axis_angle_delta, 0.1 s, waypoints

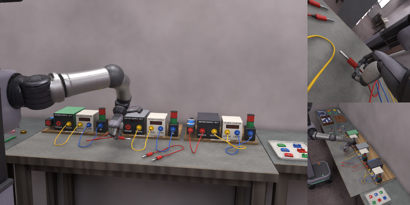R 435 -326 32, 0 0 -100, -97 24 0, 0, tips 15 31 90, 16 43 91, 6 37 53, -9 36 47. Base. Camera -897 -689 469, 97 14 -19, 15 -99 1

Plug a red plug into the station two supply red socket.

position: 1.0 -0.9 3.2; rotation: -0.03 0.00 1.00 41.2; gripper: 0.0; thumb: 0.2 1.1 -0.6; index: 0.3 -1.0 -0.7; middle: 0.0 0.0 0.0; ring: 0.0 0.0 0.0
base: 0.0 0.1 0.0
